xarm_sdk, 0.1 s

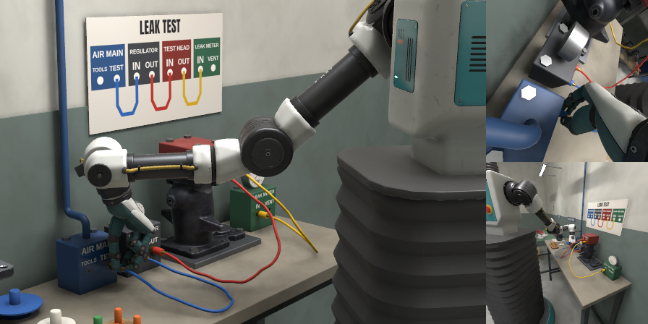R 508 -335 853, 26 25 -93, -83 -44 -35, 7, tips 12 35 124, 25 57 126, 6 57 126, -10 43 56, -22 42 51. Base. Camera 547 1183 1411, -18 -96 -22, -98 18 1
arm.set_servo_cartesian([508.0, -334.7, 852.8, -159.7, 5.3, -60.3])
arm.set_gripper_position(61)
arm.move_thumb(12.2, 35.0, 124.2)
arm.move_index(24.9, 56.7, 126.3)
arm.move_middle(5.6, 57.1, 125.6)
arm.move_ring(-9.9, 43.4, 55.7)
arm.move_little(-21.7, 41.9, 50.8)
base.move(0.0, 0.0, 0.0)

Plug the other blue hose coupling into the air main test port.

arm.set_servo_cartesian([515.7, -345.9, 856.4, -159.5, 4.6, -60.4])
arm.set_gripper_position(0)
arm.move_thumb(21.8, 83.5, 94.4)
arm.move_index(17.6, 30.1, 112.8)
arm.move_middle(4.7, 32.6, 110.9)
arm.move_ring(-10.0, 42.8, 55.9)
arm.move_little(-21.3, 41.9, 50.8)
base.move(0.2, 0.0, 0.0)
